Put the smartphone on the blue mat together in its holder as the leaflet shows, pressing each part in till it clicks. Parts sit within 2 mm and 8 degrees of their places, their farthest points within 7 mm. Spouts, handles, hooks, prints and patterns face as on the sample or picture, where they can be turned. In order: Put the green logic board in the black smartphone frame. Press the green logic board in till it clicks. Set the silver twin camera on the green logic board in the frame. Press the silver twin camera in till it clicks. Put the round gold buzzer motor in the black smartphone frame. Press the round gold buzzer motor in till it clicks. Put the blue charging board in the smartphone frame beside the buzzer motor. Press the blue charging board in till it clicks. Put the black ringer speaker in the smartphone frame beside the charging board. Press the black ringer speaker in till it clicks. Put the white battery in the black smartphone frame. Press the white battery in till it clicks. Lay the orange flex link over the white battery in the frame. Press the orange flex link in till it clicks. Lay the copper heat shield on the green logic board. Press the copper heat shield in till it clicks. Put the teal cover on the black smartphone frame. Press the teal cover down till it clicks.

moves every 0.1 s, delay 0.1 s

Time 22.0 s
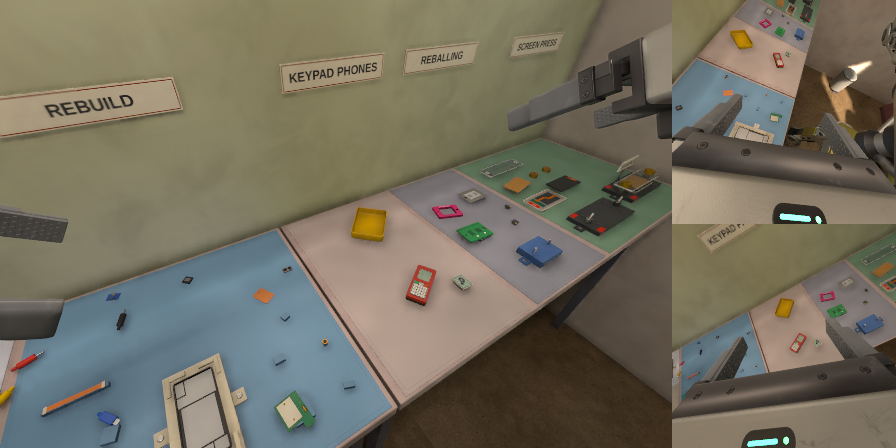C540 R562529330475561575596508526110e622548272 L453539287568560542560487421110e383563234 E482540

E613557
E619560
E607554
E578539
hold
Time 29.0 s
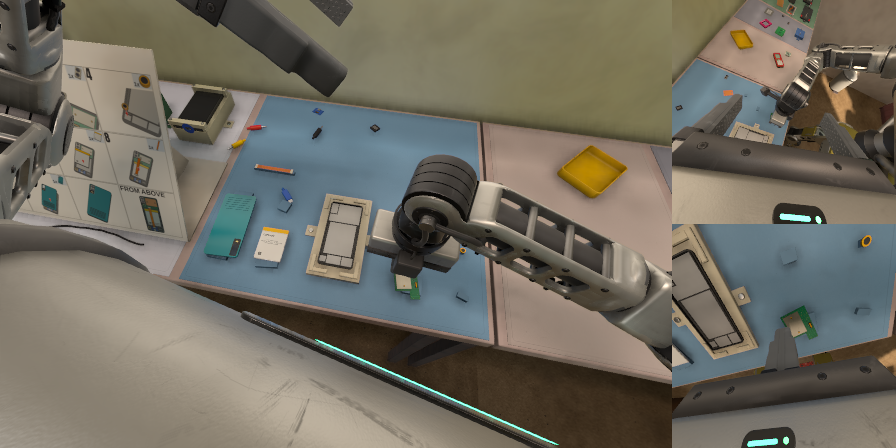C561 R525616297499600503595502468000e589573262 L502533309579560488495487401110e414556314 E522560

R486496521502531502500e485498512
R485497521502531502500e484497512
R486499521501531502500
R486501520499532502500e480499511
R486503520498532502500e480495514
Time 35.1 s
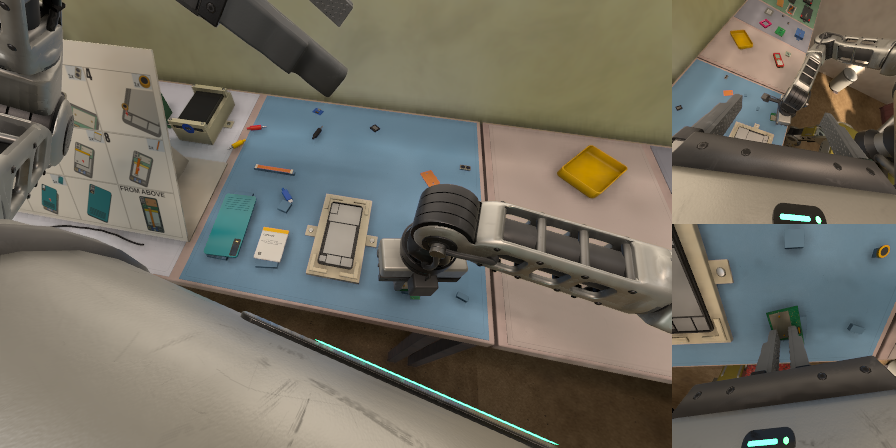C561 R530623291500600501600500500014e596566263 L502533309579560488495487401110e414556314 E522560

hold
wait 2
R500498500
R500495500
R499490502500502500500
R497487504501506500500
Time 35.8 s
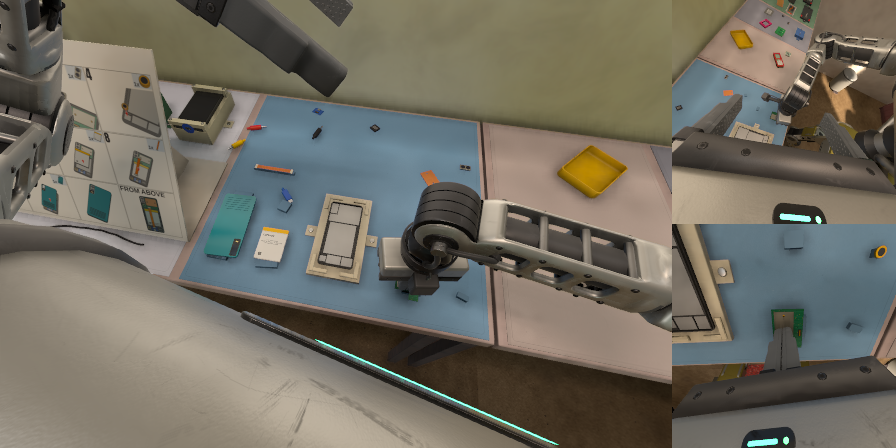C561 R530622291500600500600500499000e596566263 L502533309579560488495487401110e414556314 E522560

R494486509501513501500
R491488513502519501500
R488491517502525501500
R486494521502530502500
R485495522502532502500
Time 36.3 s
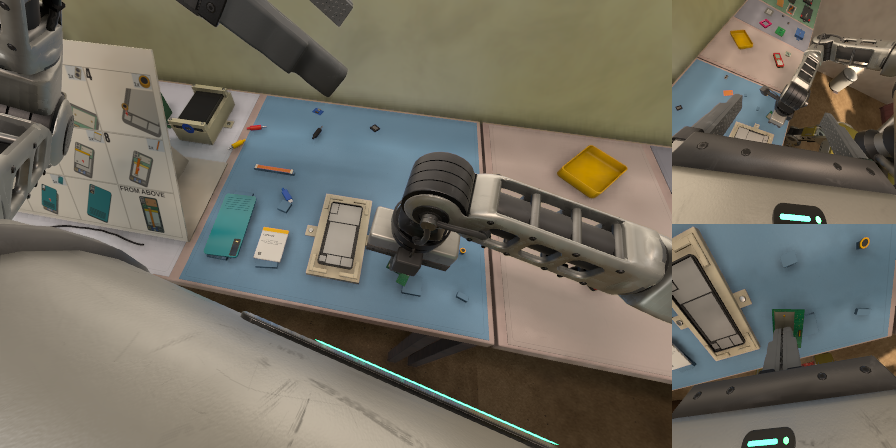C561 R525616298499600503594502466001e592566266 L502533309579560488495487401110e414556314 E522560

R484496522502532502500
R485497522502532502500
R485499521501532502500
R485501521500532502500
R485502521498532502500
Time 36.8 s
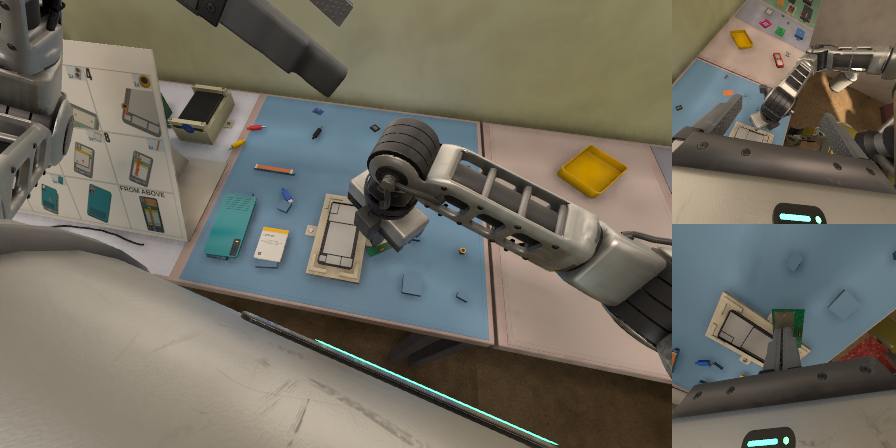C561 R517614310498600506557506418001e580570270 L502533309579560488495487401110e414556314 E522560

R486503520497532501500
R486504520497532500500
R486504521498531500500
R485505520498528500500
R486506519498521500500
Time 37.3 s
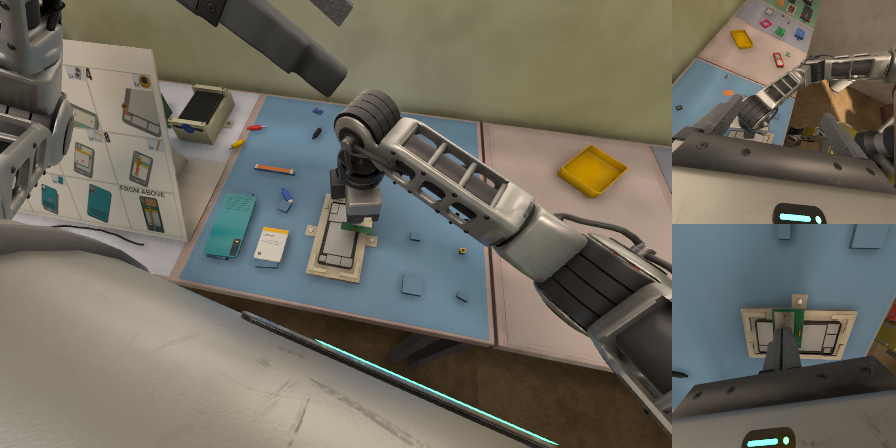C561 R509616320500600502506502400001e565571274 L502533309579560488495487401110e414556314 E522560

R489507516499515500500
R492506512500508500500
R495504508
R498502504
R499501501
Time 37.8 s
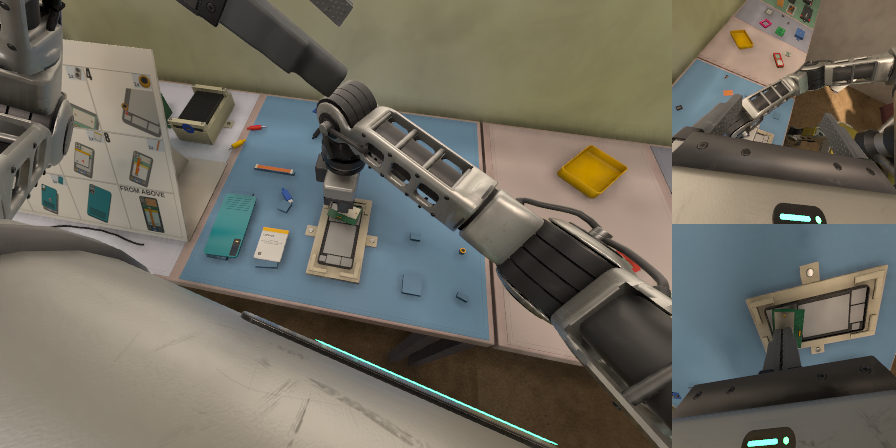C561 R504619328500600499482499402001e555569277 L502533309579560488495487401110e414556314 E522560

hold
hold
R500501500500497500500
R501501500500494500500
R501502500500490500500
R501502500500487500500
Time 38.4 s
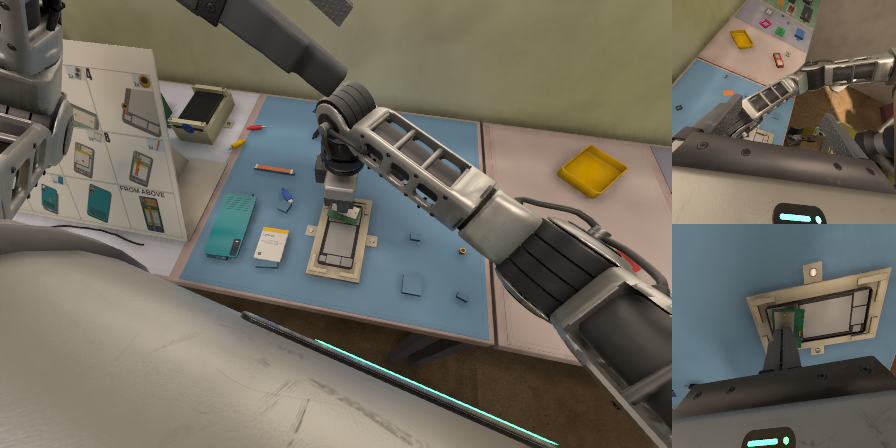C561 R504620328500600500485500401001e555568277 L502533309579560488495487401110e414556314 E522560

R500502500499488500500
R500502501499491500500
hold
hold
hold
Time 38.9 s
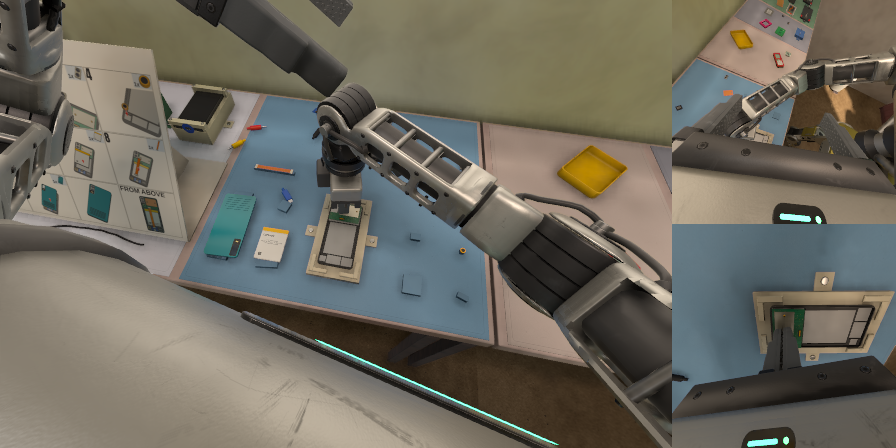C561 R504621328500600499504499400001e555567278 L502533309579560488495487401110e414556314 E522560

hold
R500501499501499500500
R500502499
R501503500
R500503500
hold
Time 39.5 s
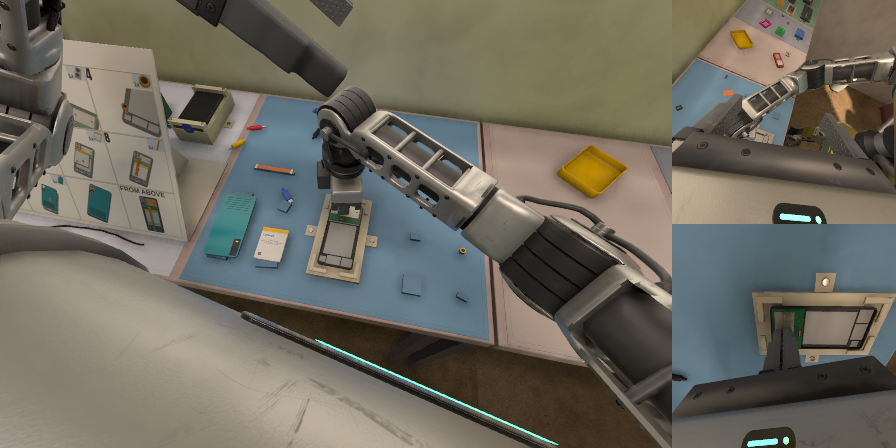C561 R504622328500600500505500400001e555568277 L502533309579560488495487401110e414556314 E522560

R500500500
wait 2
R501502500
R502505499
R502510498
R503515498
R504520497
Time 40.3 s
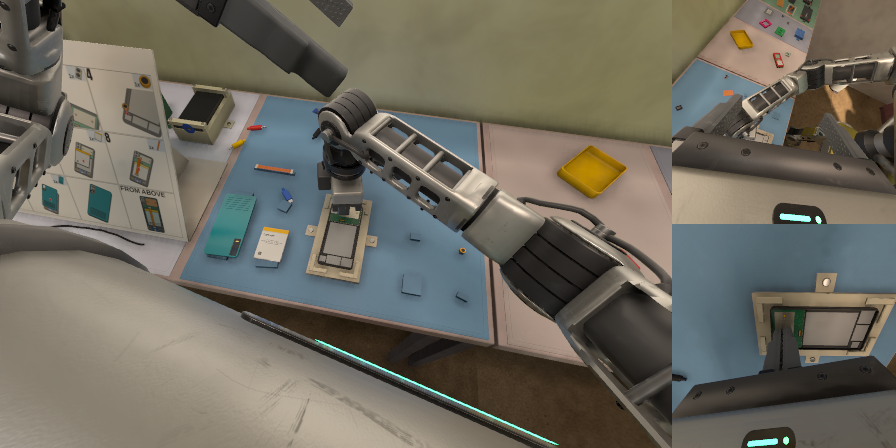C560 R504622328500600501505501400001e556568278 L502533309579560488495487401110e414556314 E522560

R504524497
R504525497
R504523497
R504517498
R503510498
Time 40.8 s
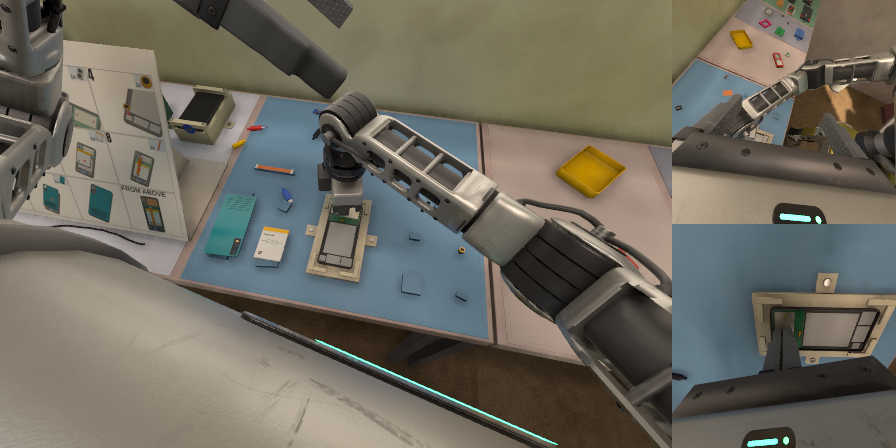C560 R504623329499600502506502400001e556569278 L502533309579560488495488401110e414557314 E522560

R502505499
R501501499
hold
hold
R501500500
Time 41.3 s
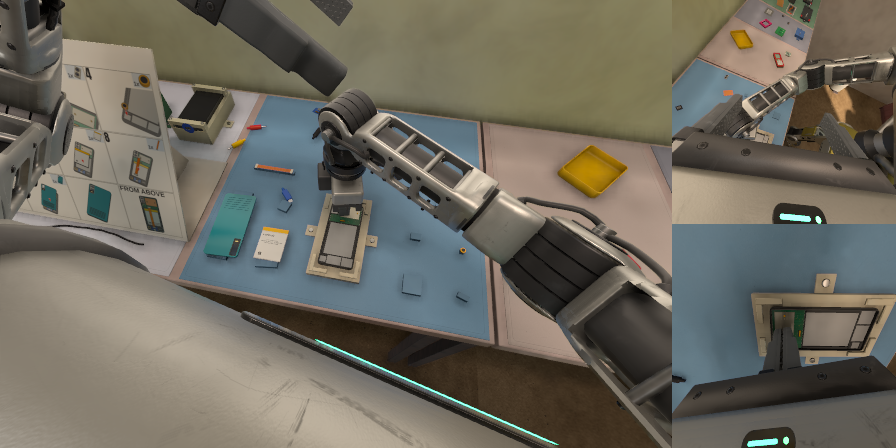C561 R504622328500600500505500400001e556568277 L502533309579560488495487401110e414556314 E522560

hold
R500500500500500500510
R500500500500500500507
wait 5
R500499500
R500497500
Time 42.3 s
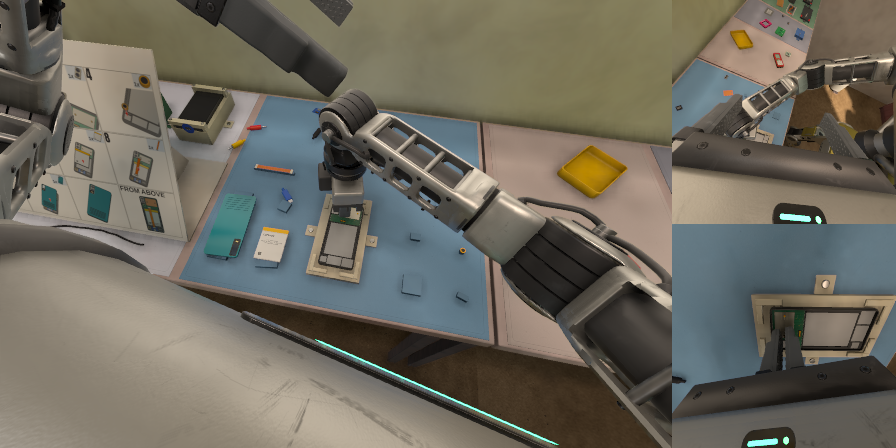C561 R504622328500600500505500400006e556568277 L502533309579560488495487401110e414556314 E522560

R500496500
R500497500
R500498500
hold
hold
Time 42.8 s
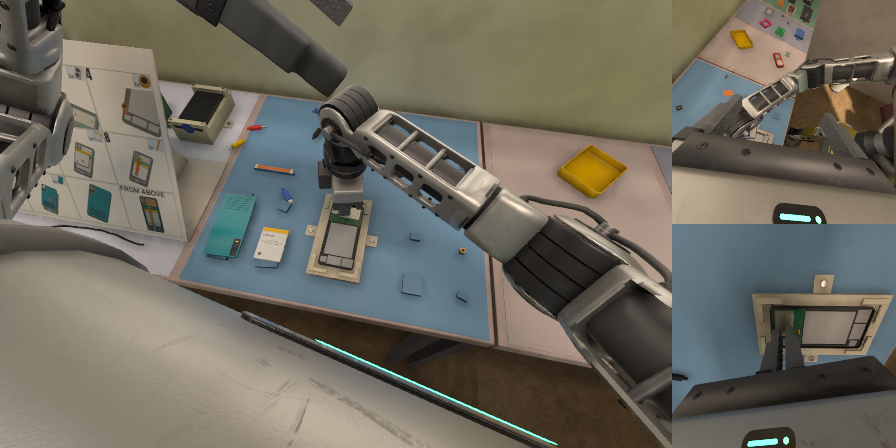C561 R504621328500600500505500400006e556568278 L502533309579560488495487401110e414556314 E522560

hold
R500498501501500500527
R502494502501498500500
R510491505503494500500
R519490509506489500500
R530489515509482500500
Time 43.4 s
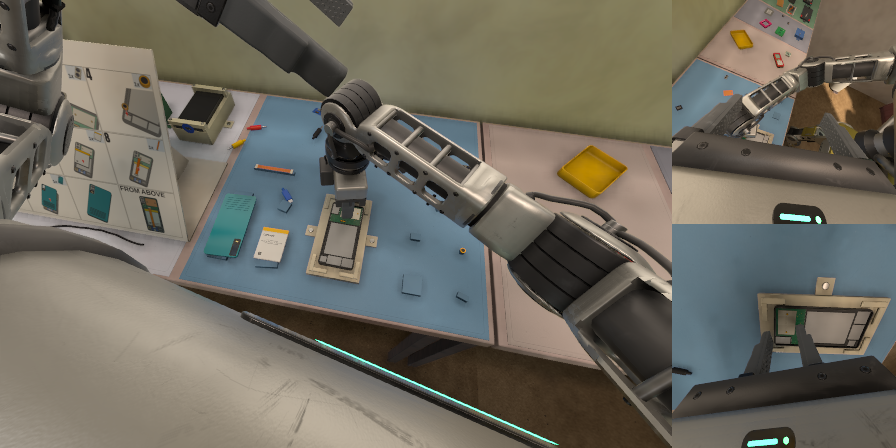C561 R506618329500600502509502400033e559567278 L502533309579560488495487401110e414556314 E522560

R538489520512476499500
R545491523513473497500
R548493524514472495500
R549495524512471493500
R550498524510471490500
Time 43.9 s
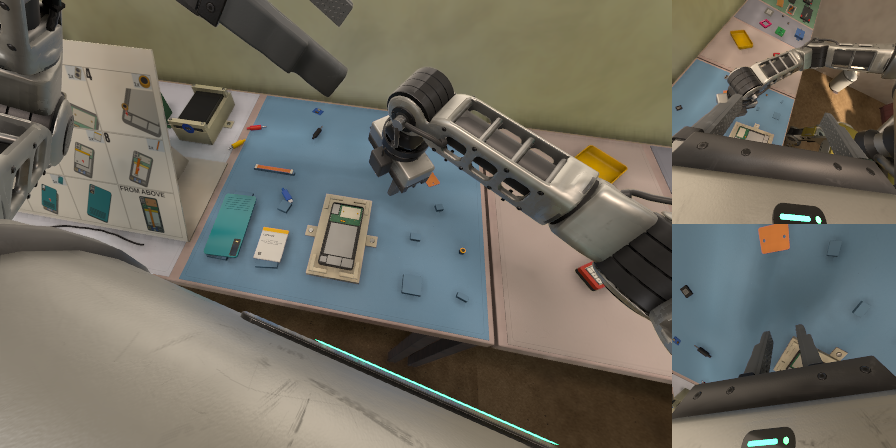C561 R527613340498597524551521417033e579563275 L502533309579560488495487401110e414556314 E522560

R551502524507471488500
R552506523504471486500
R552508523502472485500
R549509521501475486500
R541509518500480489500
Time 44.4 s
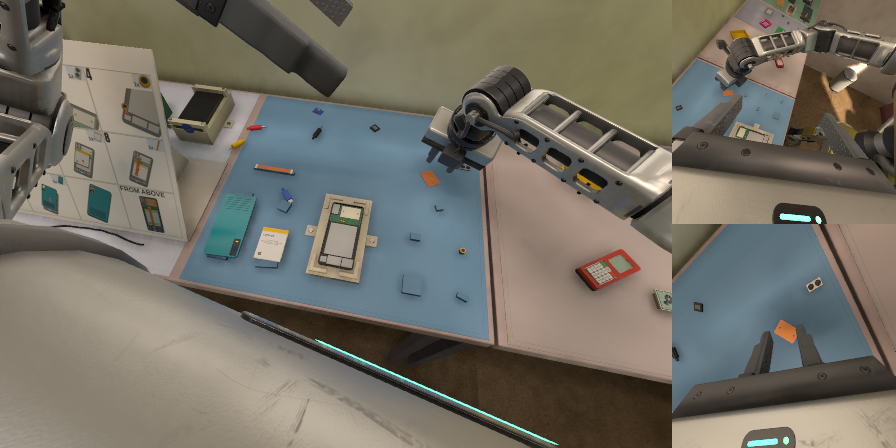C561 R555615353503594535590513458033e591557273 L502533309579560488495487401110e414556314 E522560

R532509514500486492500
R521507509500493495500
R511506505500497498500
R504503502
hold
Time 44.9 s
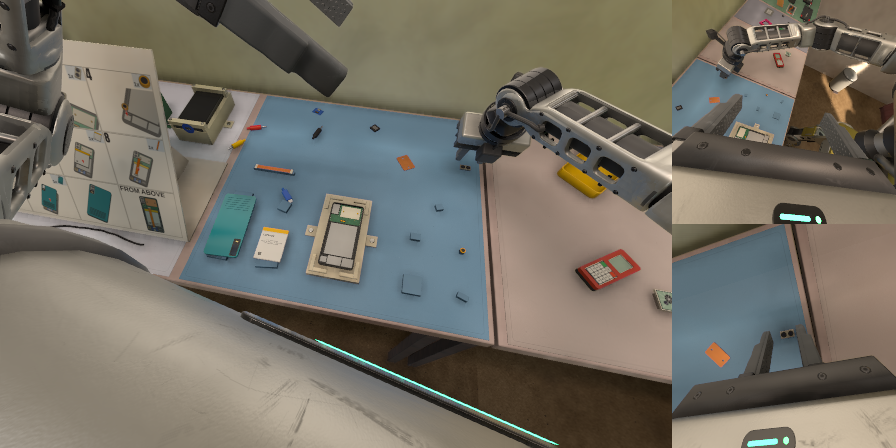C561 R571619360507593536598500480033e591555274 L502533309579560488495487401110e414556314 E522560

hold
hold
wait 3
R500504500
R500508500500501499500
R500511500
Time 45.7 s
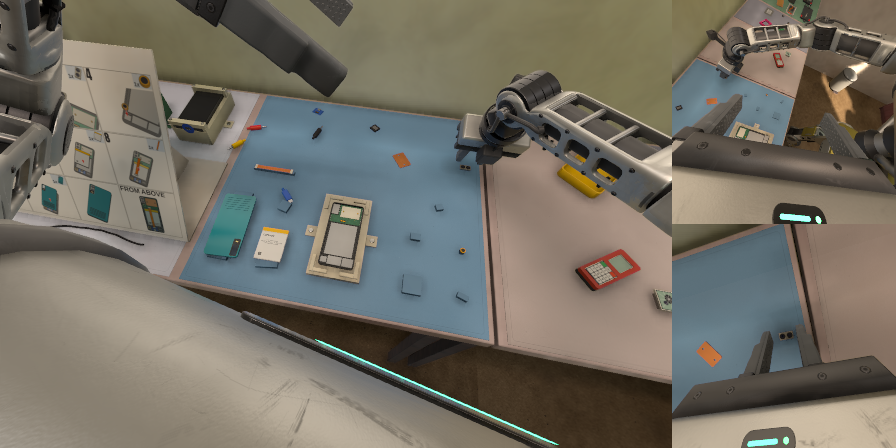C561 R571620360507593536598500480033e591555273 L502533309579560488495487401110e414556314 E522560

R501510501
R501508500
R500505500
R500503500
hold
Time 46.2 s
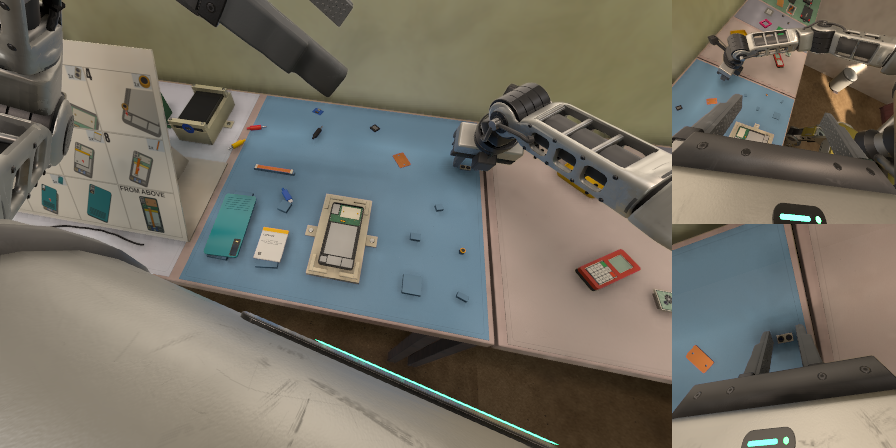C561 R571624360508593536598500479033e589557274 L502533309579560488495487401110e414556314 E522560

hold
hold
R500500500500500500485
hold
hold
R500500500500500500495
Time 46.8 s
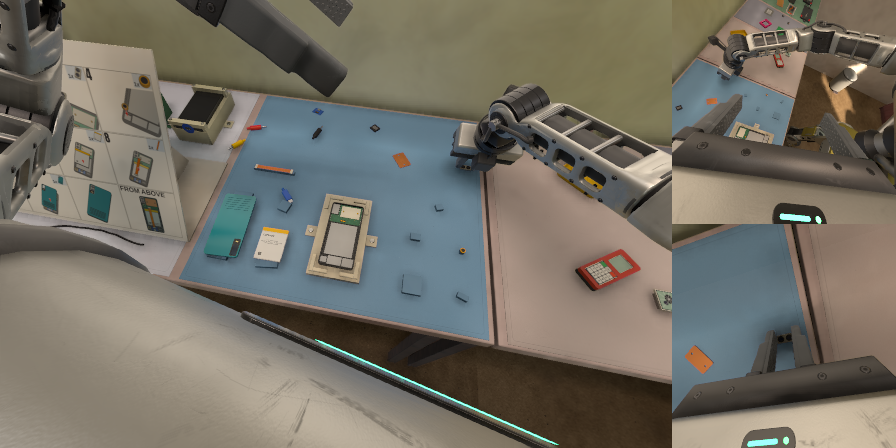C561 R571625360508593536598500479021e589557274 L502533309579560488495487401110e414556314 E522560

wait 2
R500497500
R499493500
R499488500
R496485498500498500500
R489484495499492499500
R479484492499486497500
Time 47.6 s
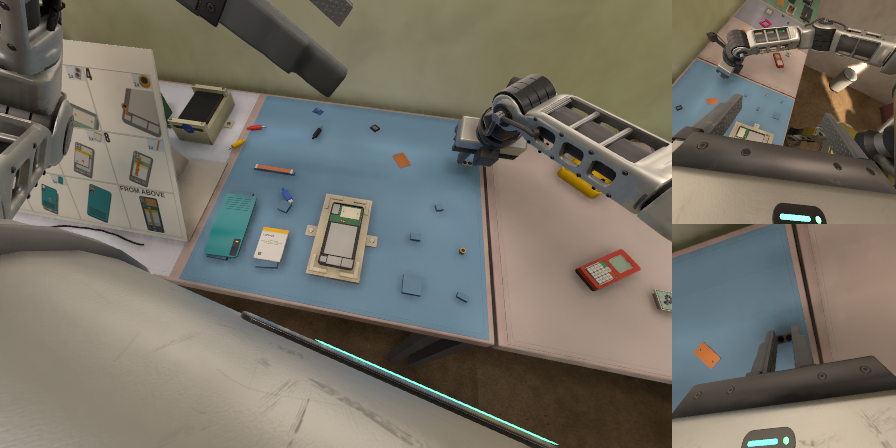C561 R570620360508593536598500480021e591555273 L502533309579560488495487401110e414556314 E522560

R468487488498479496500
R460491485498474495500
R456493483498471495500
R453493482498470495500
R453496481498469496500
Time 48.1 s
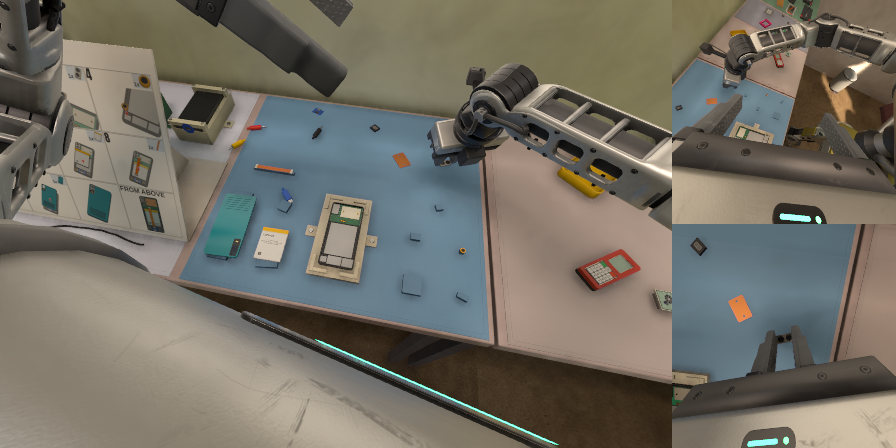C561 R552614353500594535597492521021e592552274 L502533309579560488495487401110e414556314 E522560

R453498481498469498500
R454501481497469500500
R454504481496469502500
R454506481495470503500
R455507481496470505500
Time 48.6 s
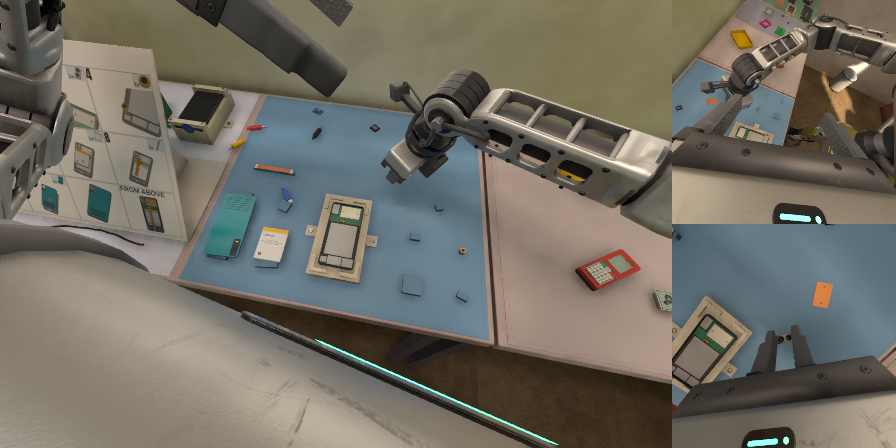C561 R527613342484595527569491572021e587552277 L502533309579560488495487401110e414556314 E522560

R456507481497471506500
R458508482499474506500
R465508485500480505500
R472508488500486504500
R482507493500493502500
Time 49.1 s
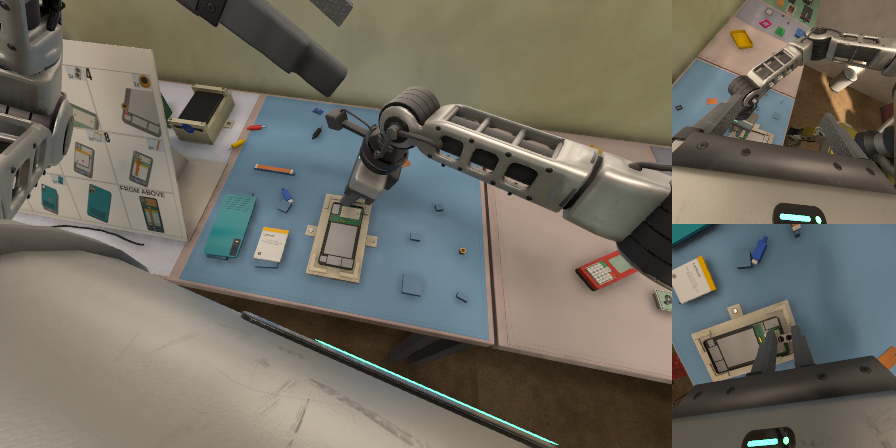C561 R506617333467594511529499596021e577556280 L502533309579560488495487401110e414556314 E522560

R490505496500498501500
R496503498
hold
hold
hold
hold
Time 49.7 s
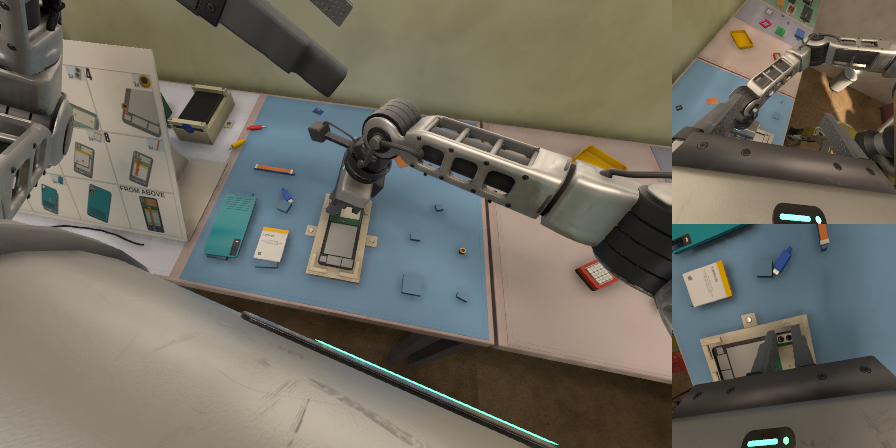C561 R498620329464593508520500598021e574558280 L502533309579560488495487401110e414556314 E522560

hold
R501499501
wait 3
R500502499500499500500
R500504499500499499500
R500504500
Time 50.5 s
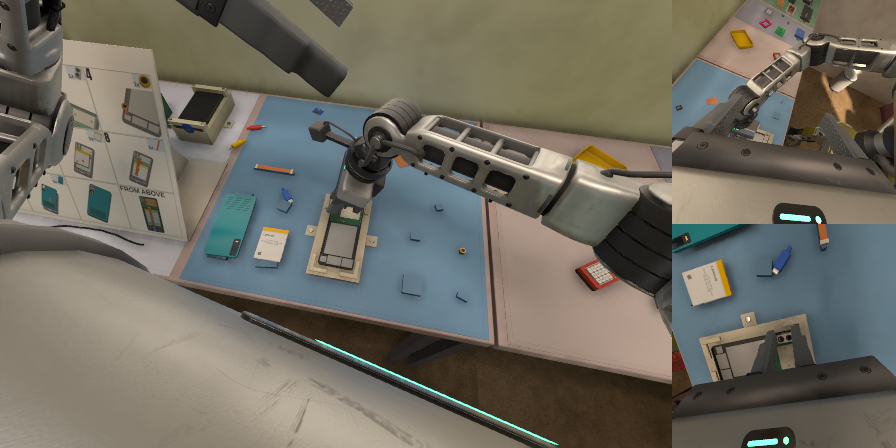C561 R499620330464593507519500598021e574558280 L502533309579560488495487401110e414556314 E522560

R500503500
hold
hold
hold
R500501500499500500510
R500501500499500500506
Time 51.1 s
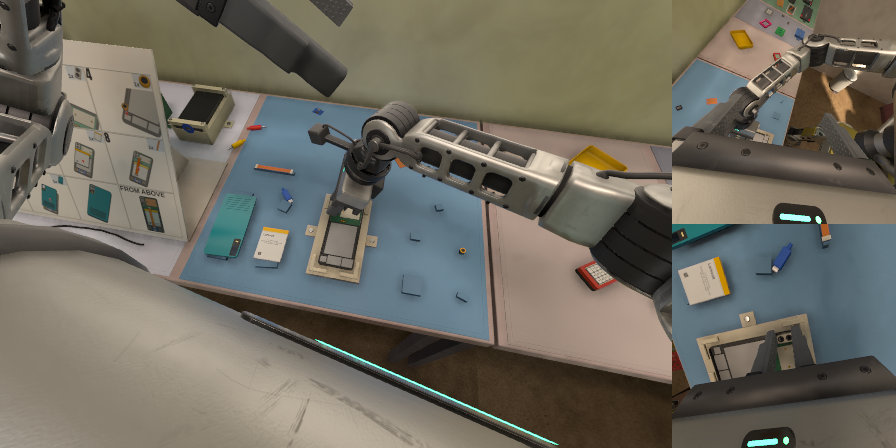C561 R499621330464593507519500598021e573558280 L502533309579560488495487401110e414556314 E522560

hold
hold
R500499500
R500498500
R500497500
hold
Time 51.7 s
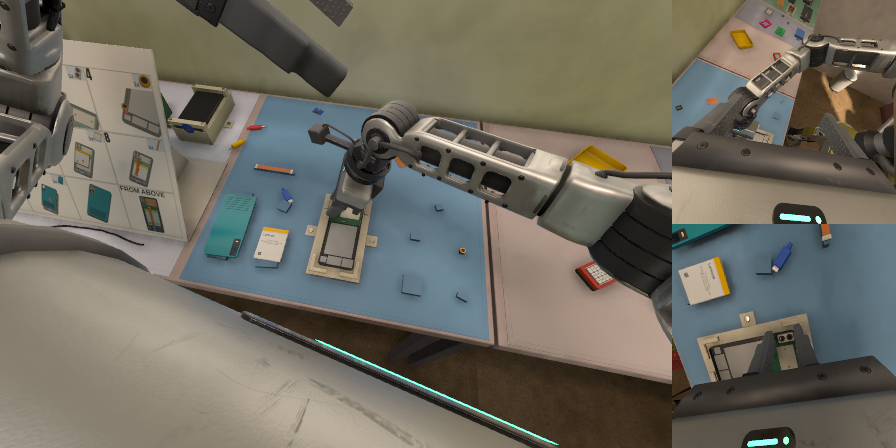C561 R499621329464593506519501598027e573558280 L502533309579560488495487401110e414556314 E522560

R500499500
hold
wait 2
R499500500500500500473
R497501500
R498504500
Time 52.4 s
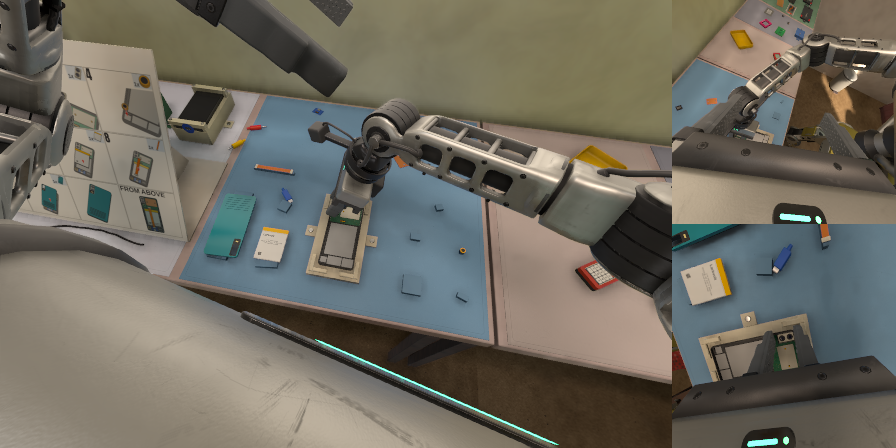C561 R499620330464593506519501598018e573558280 L502533309579560488495487401110e414556314 E522560

R500507500
R502511499
R503516499
R503521498
R504525498
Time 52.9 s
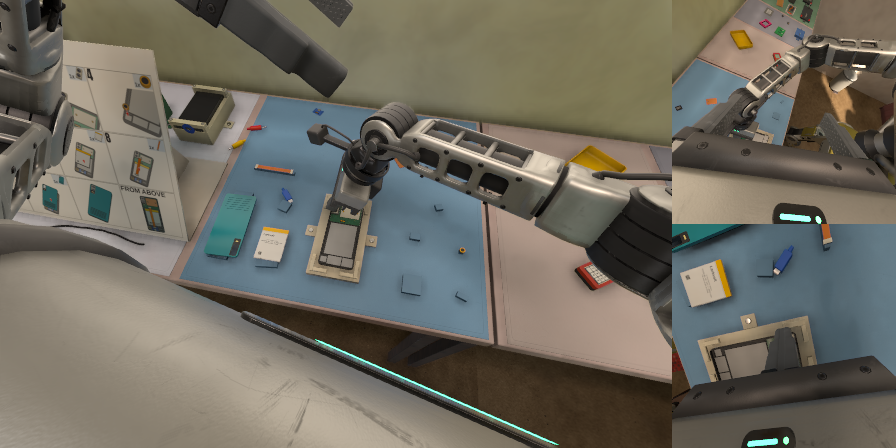C560 R498621330463593507519500598000e573559281 L502533309579560488495487401110e414556314 E522560

R504526498499500498500
R504525498
R503518499
R502509499
R501501500
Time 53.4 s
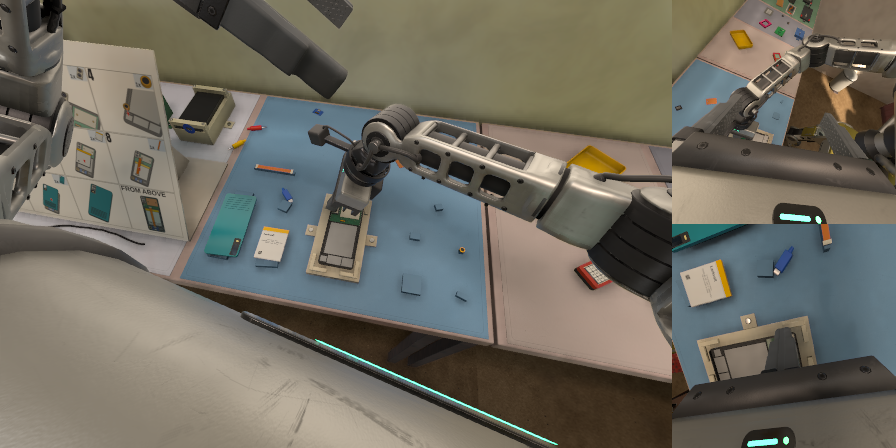C560 R498621330463592508519499598000e573559281 L502533309579560488495488401110e414557314 E522560

R500493500
R500492501
R500495500
hold
R500500500
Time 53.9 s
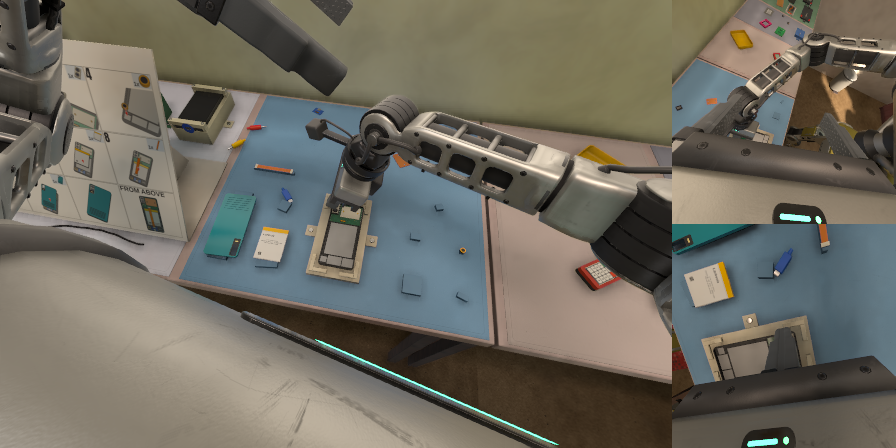C561 R498619330464593507519500598000e573557281 L502533309579560488495487401110e414556314 E522560

R500500500500500500521
R502498499500501500500
R505496498500503499500
R515493496501507497500
R525492493501513496500
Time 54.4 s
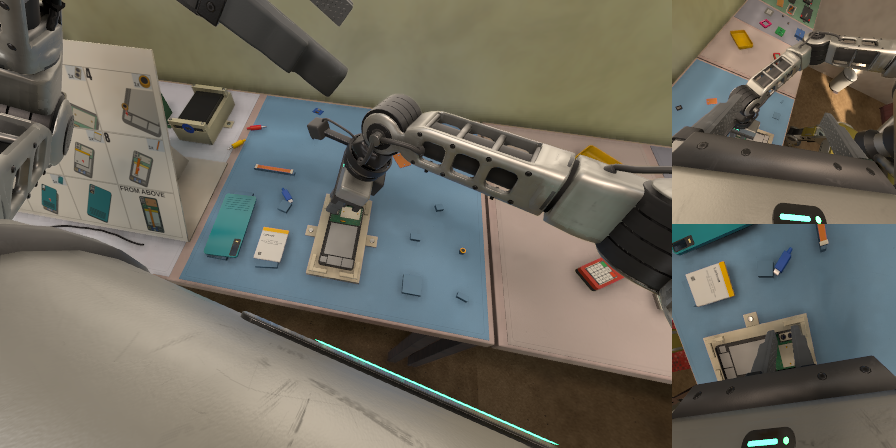C561 R499618329465593508521500598021e574557280 L502533309579560488495487401110e414556314 E522560

R537491489502520495500
R546492485502524494500e538497482
R551493483502527495500
R552496482502528498500
R553500482501528501500
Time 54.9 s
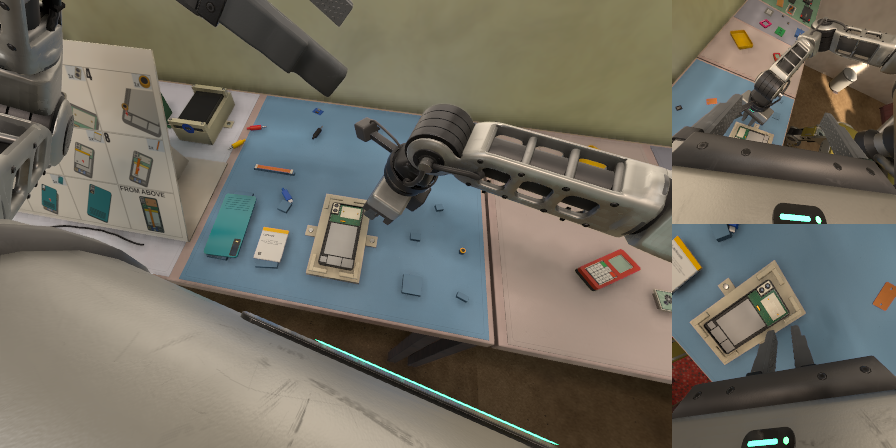C561 R520613323479595522556493583021e593555273 L502533309579560488495487401110e414556314 E522560

R552504482500527503500
R550507482499525504500
R547508482498522505500
R539509485499517504500
R530508489499512502500
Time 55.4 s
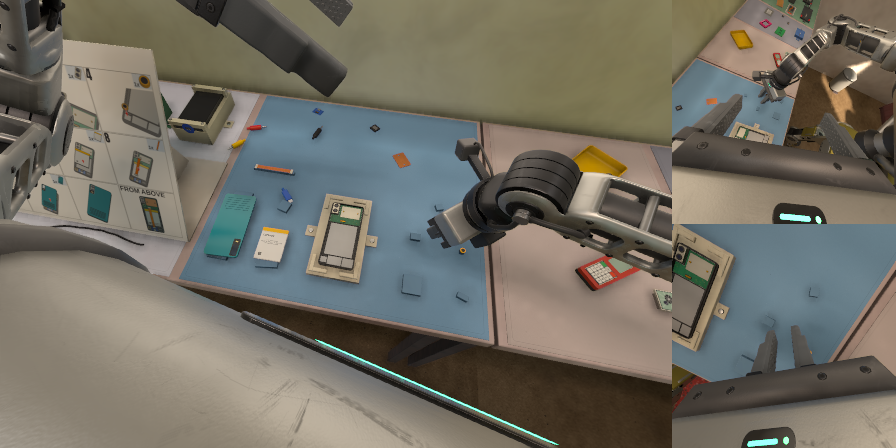C561 R548615313487595530588498547021e612556252 L502533309579560488495487401110e414556314 E522560

R519507493499506501500
R511505496500502501500
hold
hold
R500500500
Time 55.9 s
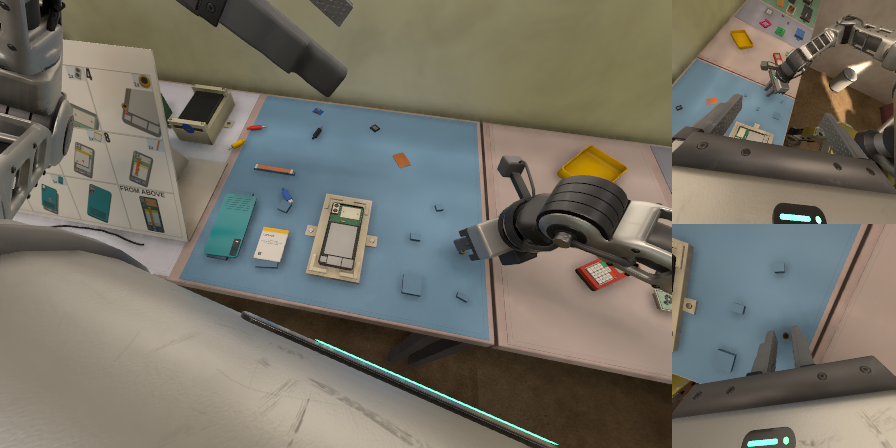C561 R558618309488594531593500537021e617555244 L502533309579560488495487401110e414556314 E522560

hold
R500501500
R500504500
R500507500500501499500
R500509500
R500510500
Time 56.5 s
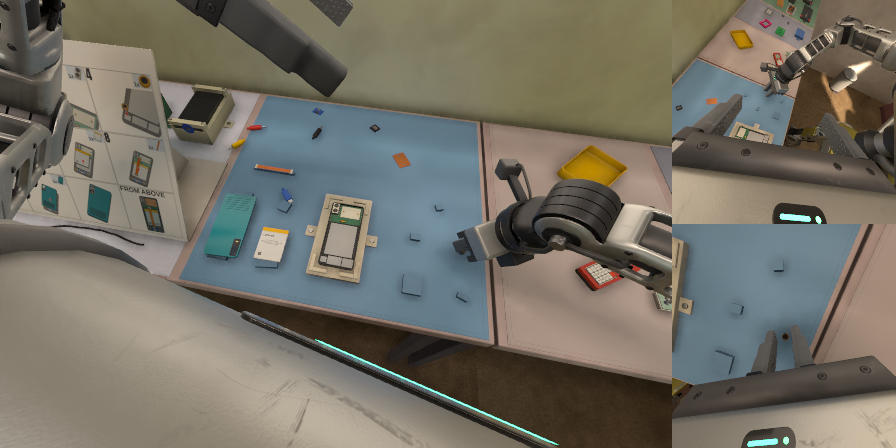C561 R558620309488594531593500536021e616556244 L502533309579560488495487401110e414556314 E522560

R500508500
R500505500
hold
R500501501
hold
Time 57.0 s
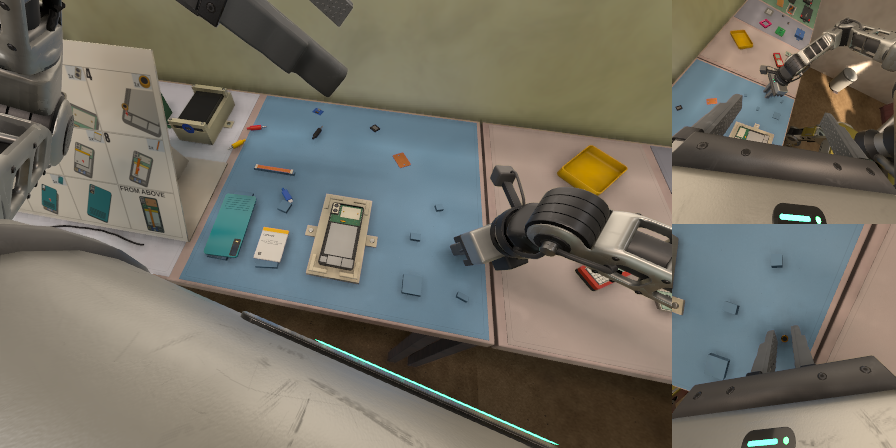C561 R558623309489594531593499536021e615558244 L502533309579560488495487401110e414556314 E522560

R500500500
R500500500499500500487
hold
hold
hold
